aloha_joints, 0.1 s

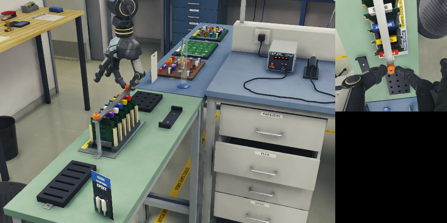R joints 46 34 33 118 -31 36 -119, 598 -188 898, 1 0 -100, -60 80 -1, 15, tips 0 -21 175, 30 114 165, 0 18 177, -30 114 165. Torso joints 486. Camera 258 -1472 1470, 32 83 -46, 93 -36 0
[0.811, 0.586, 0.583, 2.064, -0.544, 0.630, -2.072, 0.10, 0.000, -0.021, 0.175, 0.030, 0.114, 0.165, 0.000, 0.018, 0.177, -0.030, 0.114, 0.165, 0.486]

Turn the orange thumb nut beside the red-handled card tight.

[0.717, 0.558, 0.468, 2.062, -0.445, 0.606, -1.720, 0.00, 0.000, -0.013, 0.173, 0.030, 0.106, 0.170, 0.000, 0.006, 0.173, -0.030, 0.106, 0.170, 0.486]
